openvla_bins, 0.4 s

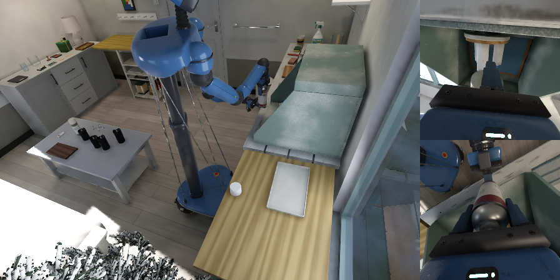R 387 -359 1713, 16 65 75, 62 -65 44, 67. L 417 -263 1814, 76 39 -52, 63 -65 43, 0. Base. Camera 1993, -12 -74 -66

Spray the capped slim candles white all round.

128 128 128 128 128 128 154 128 128 128 128 128 128 0 128 128 128
